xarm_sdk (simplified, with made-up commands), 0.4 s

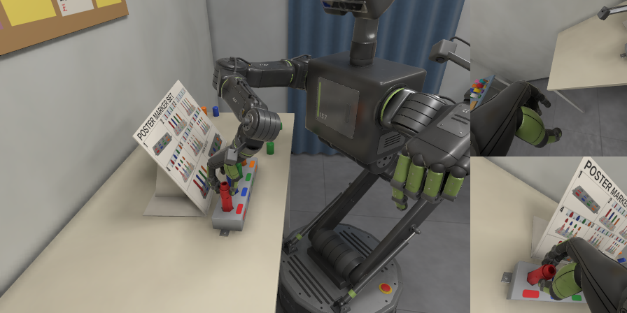R 481 38 108, 1 1 -100, 55 -84 0, 21, tips 15 28 124, 24 64 125, 6 63 125, -10 43 56, -22 42 51. L 340 431 300, 0 0 -100, -100 8 0, 27, tips 15 -17 125, 15 -75 125, 6 -44 74, -10 -41 66, -21 -39 59. Base. Camera 700 627 599, -34 -78 -53, -89 44 -8
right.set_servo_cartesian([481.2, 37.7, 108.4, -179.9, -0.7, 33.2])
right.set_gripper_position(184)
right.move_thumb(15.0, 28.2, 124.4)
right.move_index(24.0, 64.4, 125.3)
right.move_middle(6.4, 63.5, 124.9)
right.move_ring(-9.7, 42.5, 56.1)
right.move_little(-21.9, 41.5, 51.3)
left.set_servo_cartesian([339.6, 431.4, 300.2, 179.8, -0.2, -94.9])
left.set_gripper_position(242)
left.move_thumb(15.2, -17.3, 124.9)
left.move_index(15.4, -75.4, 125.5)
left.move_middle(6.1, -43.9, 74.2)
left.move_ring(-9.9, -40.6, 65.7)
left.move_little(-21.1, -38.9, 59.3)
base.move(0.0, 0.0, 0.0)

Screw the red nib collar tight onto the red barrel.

right.set_servo_cartesian([481.7, 38.6, 109.0, -180.0, -0.2, 13.6])
right.set_gripper_position(66)
right.move_thumb(15.7, 29.2, 124.5)
right.move_index(24.1, 64.0, 125.3)
right.move_middle(6.4, 63.6, 124.9)
right.move_ring(-9.8, 42.7, 55.8)
right.move_little(-21.4, 41.1, 51.7)
left.set_servo_cartesian([340.4, 430.8, 300.4, 179.7, -0.3, -94.9])
left.move_thumb(15.3, -17.4, 124.9)
left.move_index(15.3, -76.0, 125.4)
left.move_middle(6.0, -44.0, 74.4)
left.move_ring(-10.1, -40.6, 65.4)
left.move_little(-20.8, -38.8, 59.4)
base.move(0.0, 0.2, 0.0)
